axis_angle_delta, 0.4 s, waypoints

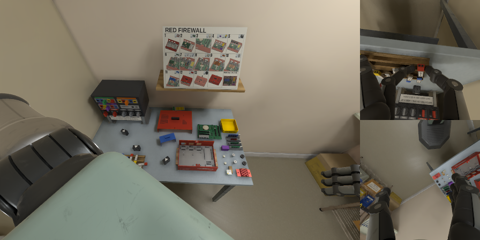R 384 -271 1329, 0 0 -100, 0 100 0, 126, tips 0 -75 145, 23 74 147, 0 74 147, -23 74 147. L 102 519 892, 44 24 -87, -54 84 -4, 20, tips 0 21 145, 23 -103 129, 0 -17 146, -23 -102 129. Base. Camera 116 44 1656, 54 36 -76, 56 -83 0

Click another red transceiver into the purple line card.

right position: 0.0 0.0 0.0
left position: -0.1 0.0 -0.1; rotation: 0.30 0.94 -0.15 0.1; gripper: 1.3; thumb: 0.0 -0.1 0.0; index: 0.0 0.0 0.0; middle: 0.0 0.7 0.0; ring: 0.0 0.0 0.0
base: 0.0 0.0 0.0
